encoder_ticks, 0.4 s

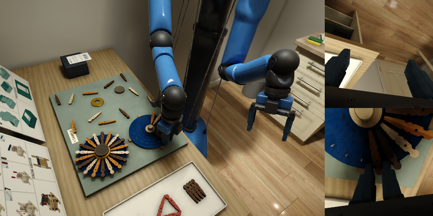R joints -46 34 60 0 -94 -45, 466 178 46, 0 0 -100, -100 0 0, 16. L joints 45 -4 140 0 -112 -45, 325 461 201, 29 29 -91, -4 96 29, 94. Torso joints 723. Base. Camera 873 402 693, -59 -38 -72, -61 79 8
1530,2432,2731,2048,982,1541,16,2559,1997,3646,2047,773,1535,94,723,0,0,2048

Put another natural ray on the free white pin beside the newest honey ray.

1540,2318,2951,2048,876,1563,23,2559,1996,3648,2047,773,1536,94,723,0,0,2048
